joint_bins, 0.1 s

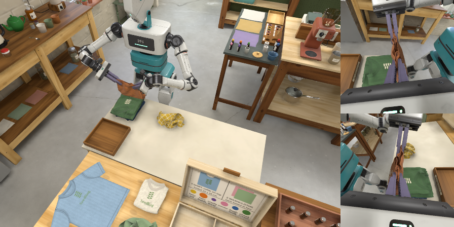R joints 53 44 -44 108 -72 80 -28, 404 -52 1005, -15 76 -63, 97 -2 -25, 8. L joints 45 36 -30 105 -78 92 -29, 406 60 1005, -18 -77 -62, -97 2 25, 7. Torso joints 356. Base. Camera 1338 684 2018, -60 -23 -76, -36 93 0

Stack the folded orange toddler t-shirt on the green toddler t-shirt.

130 124 126 119 130 132 125 12 129 126 127 121 129 129 127 11 128 128 128 128
